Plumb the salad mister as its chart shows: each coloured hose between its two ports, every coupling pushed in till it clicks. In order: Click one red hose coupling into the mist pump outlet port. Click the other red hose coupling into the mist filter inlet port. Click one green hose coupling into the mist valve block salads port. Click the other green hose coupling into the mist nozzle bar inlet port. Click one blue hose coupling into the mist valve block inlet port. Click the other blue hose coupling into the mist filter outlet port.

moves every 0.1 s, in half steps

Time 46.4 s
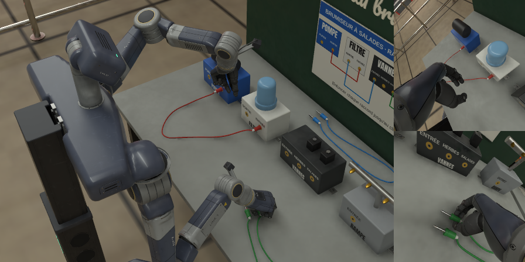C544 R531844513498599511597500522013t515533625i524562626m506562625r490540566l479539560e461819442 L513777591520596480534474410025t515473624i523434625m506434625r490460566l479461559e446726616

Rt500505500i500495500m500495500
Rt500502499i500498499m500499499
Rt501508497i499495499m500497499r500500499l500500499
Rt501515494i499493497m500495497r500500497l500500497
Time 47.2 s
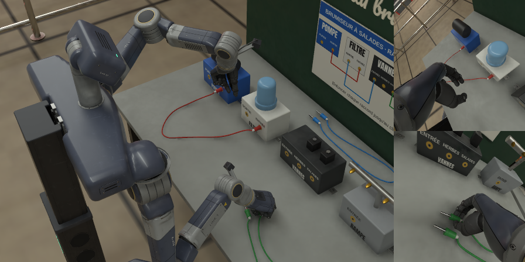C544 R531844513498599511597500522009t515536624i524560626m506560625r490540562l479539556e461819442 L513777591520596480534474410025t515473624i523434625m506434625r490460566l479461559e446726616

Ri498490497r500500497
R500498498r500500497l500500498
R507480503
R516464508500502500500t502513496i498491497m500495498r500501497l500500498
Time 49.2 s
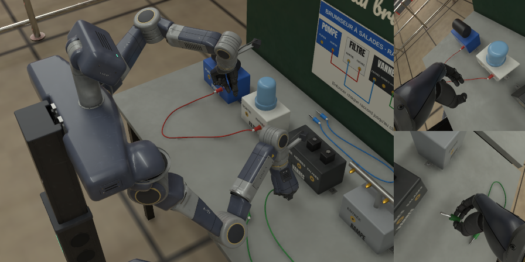C544 R550826523489590542545543422009t515535624i524560625m506560625r490543556l478542551e502805468 L513777591520596480534474410025t515473624i523434625m506434625r490460566l479461559e446726616

hold
hold
R505504503498502500500
R514512509497506503500
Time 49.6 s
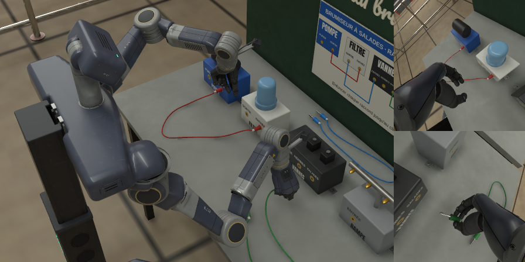C544 R551827524489590542544542421009t515536624i524560625m506560625r490543556l478542551e502805468 L513777591520596480534474410025t515473624i523434625m506434625r490460566l479461559e446726616

R531522517496512507500
R545528526495516512500
R550524529494514510500t503512496
R548514528495510505500t503514495i498491497m500494498
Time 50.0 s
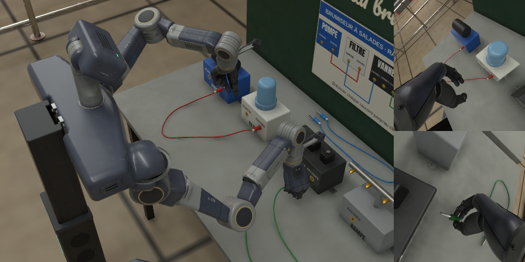C544 R561833530486591539532541415009t515536624i524560625m506560625r490543556l478542551e508798477 L513777591520596480534474410025t515473624i523434625m506434625r490460566l479461559e446726616

R536504520t503515495
R524498513t503516494i498490496m500493497
R516498508t503514495i498491497m500494497
R514498509t502510497i498492498m500495498
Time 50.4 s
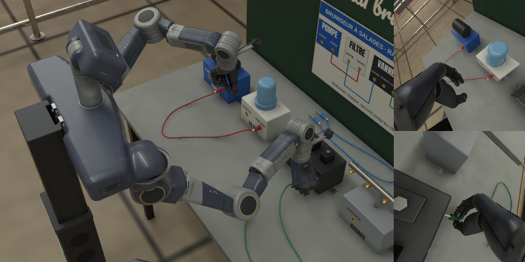C544 R567834533486591539531541414009t515536624i524560625m506560625r490543556l478542551e511793482 L513777591520596480534474410025t515473624i523434625m506434625r490460566l479461559e446726616

R510498506m500496498
R505498503
Rt502511496i499493497
hold
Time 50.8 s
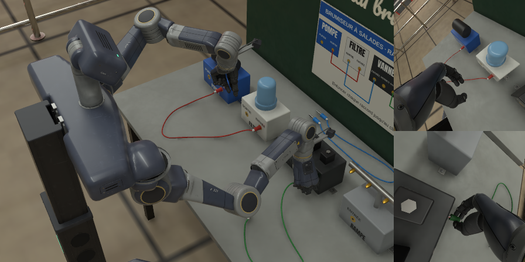C544 R568834534486591539531541414009t515536624i523560626m506560625r490543556l478542551e512791483 L513777591520596480534474410025t515473624i523434625m506434625r490460566l479461559e446726616

R498498499
hold
Rt502513496i499492497m500495498
R500498500t504522491i498487495m500491496r500500501l500500501
R500498502t505530486i497483493m500487494
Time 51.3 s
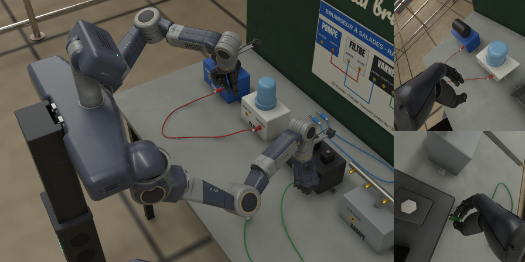C544 R569834534486591538531541414009t515536624i524560625m506560625r490543556l478542551e512791483 L513777591520596480534474410025t515473624i523434625m506434625r490460566l479461559e446726616

R503496503
R503496503t505533483i496481492m499484492r500500499
R508496506t506536480i496479491m498482491
R513496509t507540477i497476490m498480490l501500499
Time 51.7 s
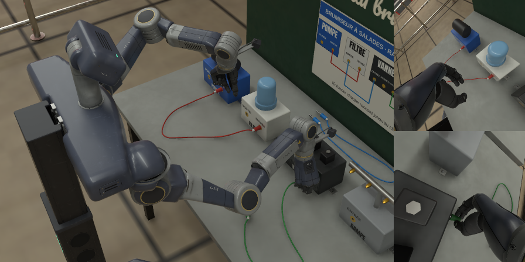C544 R570833535486591538531541414007t513538623i519560625m503560624r490543556l478542551e512790484 L513777591520596480534474410025t515473624i523434625m506434625r490460566l479461559e446726616

R515496511i499476489
R517496512t509539477i501477490
R516496515m498480489
R519494518
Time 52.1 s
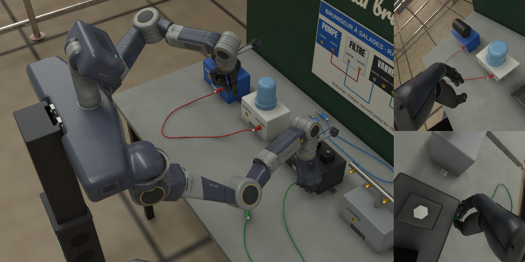C544 R571834535485591538530540414007t514538623i526559625m506560625r490543556l478542551e513787487 L512777590520596480534474410025t515473624i523434625m506434625r490460566l479461559e446726616

R521492520
R518494516t507541476i493477490m499478488
R511496512
hold
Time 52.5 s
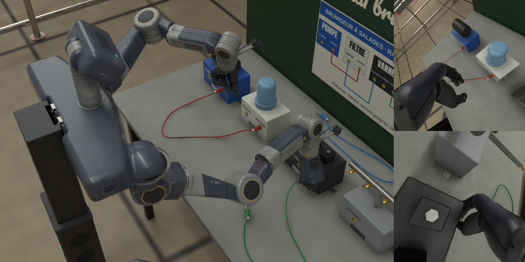C544 R573833537485591538530540414007t513538623i525560626m506561625r490543556l478542551e514785489 L513777591520596480534474410025t515473624i523434625m506434625r490460566l479461559e446726616

hold
hold
R503496505501498498500t507540477
R498498500500500498500t506533484i496481492m499482491r500500501l500500501
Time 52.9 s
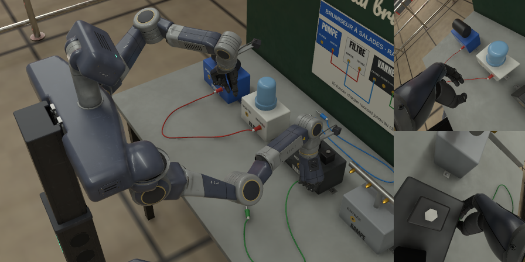C544 R573833536486591538530540414007t514538623i525560626m507560625r490543556l478542551e514785489 L513777591520596480534474410025t515473624i523434625m506434625r490460566l479461559e446726616

R498498499t503512495i498493497m499494496r500499504l501499503
R498498500500498500500t501493500i499504499m499504499r500498508l501498507
Rt500489501i499507500m499506500r500498505l500498505
R500494498t501488501i499507500m500506501r500500502
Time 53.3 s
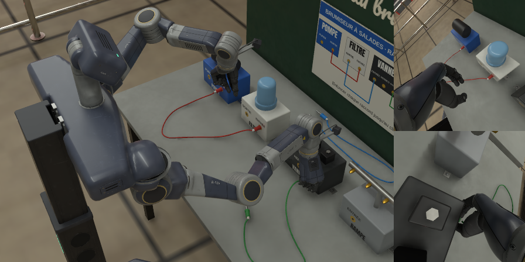C544 R573834537485592537530540414015t515533624i524563625m506564625r490541562l479540556e514785489 L513777591520596480534474410025t515473624i523434625m506434625r490460566l479461559e446726616

R499474488t500492501m500504501r500500502l500500502
R494452477500496498500t500498500i499501500m500501500e511492479
R481440474495478495500t500501500i500499500e508500465
R463442476489456490500m500499500r500500502l500500501
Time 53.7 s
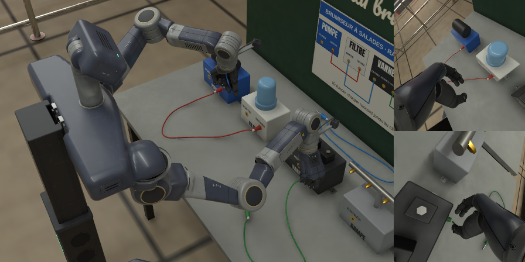C544 R571823532484593533542537417025t515527624i524567625m507567625r490541564l479540558e516785484 L513777591520596480534474410025t515473624i523434625m506434625r490460566l479461559e446726616

R436464474487444487500
R415488469486442485500
R405500463488440484500l501499501e462560425
R402504461491436481500e456556418
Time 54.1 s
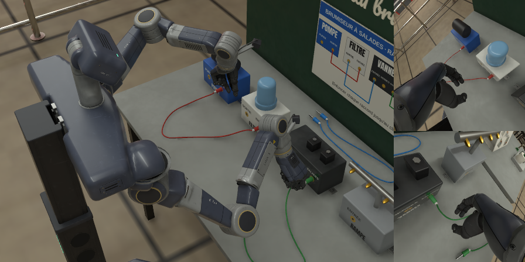C544 R553820524485597517578522442024t515527624i524566625m507567625r490541566l479539559e510796469 L513777591520596480534474410025t515473624i523434625m506434625r490460566l479461559e446726616

R402508460493434479500e443556415
R402510458495434481500e428554414
R408510460498440484500e417548419
R417512462501448485500e395554439
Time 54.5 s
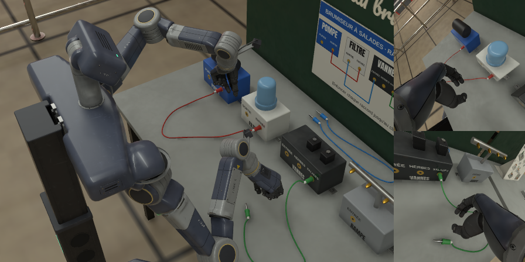C544 R535822516493599510597509480024t515527624i524566625m507567625r490541566l479539560e494808451 L513777591520596480534474410025t515473624i523434625m506434625r490460566l479461559e446726616

R426514464501456487500e364564464
R438510472502466489500
R454506478502474491500e409518470
R474506486501486496500e456502471
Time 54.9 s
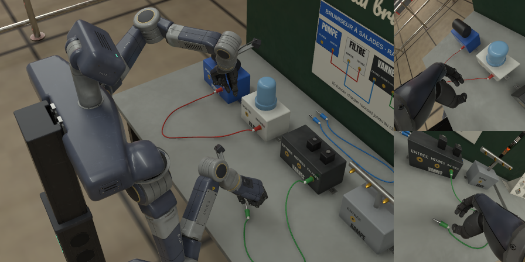C544 R521825509500599511600499508024t515527624i524566625m507567625r490541566l479539560e469818443 L513777591520596480534474410025t515473624i523434625m506434625r490460566l479461559e446726616

R490504492
hold
hold
R496518501
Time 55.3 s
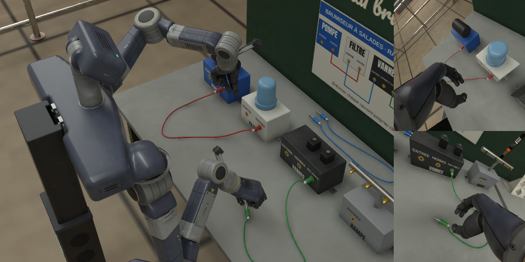C544 R521825509500599511600499509024t515527624i524566625m507567625r490541566l479539560e467818441 L513777591520596480534474410025t515473624i523434625m506434625r490460566l479461559e446726616

R497540503500502502500
R497556505502504501500
R497566505502506500500
R497560505500504500500
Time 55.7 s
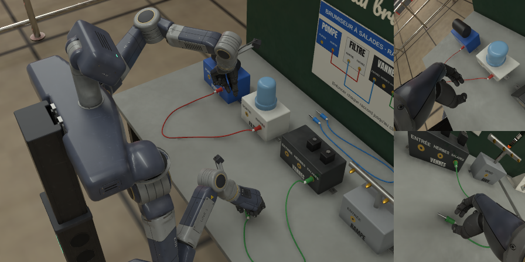C544 R521838510499599511600500506024t515527624i524566625m507567625r490541566l479539560e463816436 L513777591520596480534474410025t515473624i523434625m506434625r490460566l479461559e446726616

R499548504e511486477
R499532502e520486479
R498520500e517490486
R498508500e509494494
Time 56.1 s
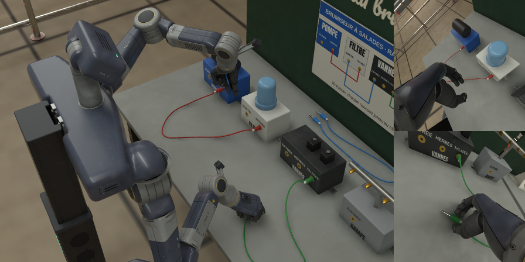C544 R521844511499599511600500506024t515527624i524566625m507566625r490541566l479539560e466814432 L513777591520596480534474410025t515473624i523434625m506434625r490460566l479461559e446726616

Re502498500
hold
hold
Rt500504500i500496500m500497501
R496502499t500505500i500495500
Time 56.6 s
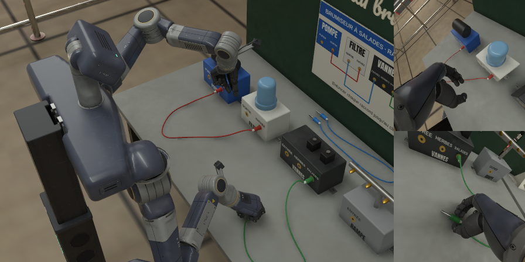C544 R521844511500599511600500506021t515529624i524565625m506565625r490541566l479539560e466813432 L513777591520596480534474410025t515473624i523434625m506434625r490460566l479461559e446726616

Rt500505500i500495500m500496501
Rt500505500i500495500m500496500
Rt500505500i500495500m500495500
Rt499500500i500499500
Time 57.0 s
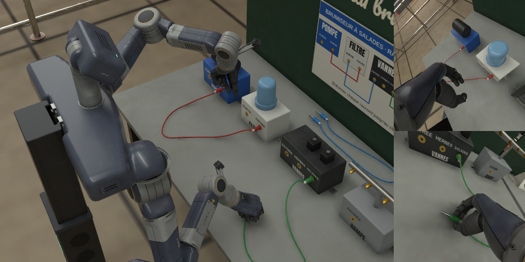C544 R521844511500599511600500506012t515533625i524560626m507560625r490541566l479539560e466813432 L513777591520596480534474410025t515473624i523434625m506434625r490460566l479461559e446726616

Rt500499500m500499501
Rt500508497i499495498m500499499l500501499
Rt501516495i498492497m499497498r500500497l500500498
Rt502520493i498490497m499494497l501500497
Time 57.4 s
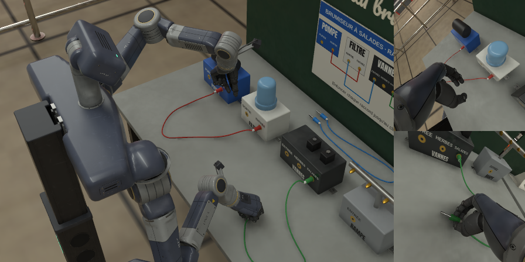C544 R521844511499599511600500506011t515534624i524560625m506560624r490541565l479539559e466813432 L513777591520596480534474410025t515473624i523434625m506434625r490460566l479461559e446726616

Rt502518494r500500497l501500497
Rm500493498r500500497
Rt503516495r500500497l500500497
R500498498r500500497
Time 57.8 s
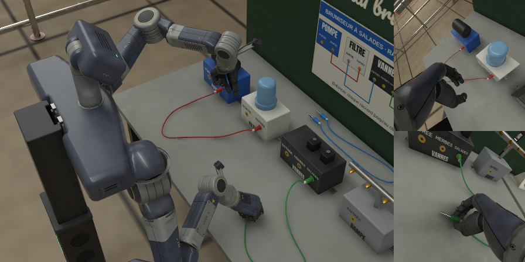C544 R521844511499599511600500506009t515535624i524560626m506560624r490541561l479539555e466813432 L513777591520596480534474410025t515473624i523434625m506434625r490460566l479461559e446726616

R505484495
R518466488500502502500t502514496i498491497m500495498r500501497l500501498
R545456473499516506500t502511497i499492498e521510530
R566456460499532513500l500501498e559496525
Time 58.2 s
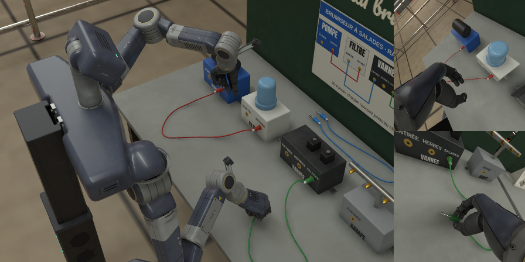C544 R528837506496599511600504497010t515534624i524559626m507560625r490541558l479540552e468814435 L513777591520596480534474410025t515473624i523434625m506434625r490460566l479461559e446726616

R580462454502544518500t502512496i499492497r499501498l500501499e588478514
R589468450505554519500i498493497l500501499e593468513
R588472448507560519500l500501499e580468518
R585476449509560519500t503512496m499496498r500501499l500501499e568468519
